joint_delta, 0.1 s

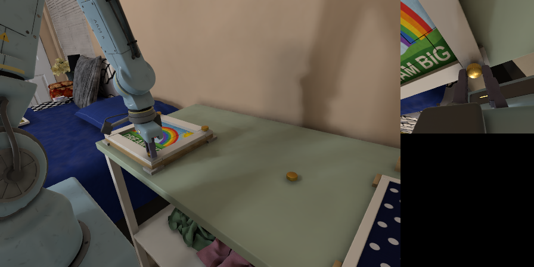R joints -28 26 -8 140 11 17 15, 363 121 56, 0 0 -100, -23 -97 0, 23. Torso joints 473. Base. Camera 106 -381 341, 60 67 -42, 71 -70 -10

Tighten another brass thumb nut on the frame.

R447508430494595518662495 B500500500
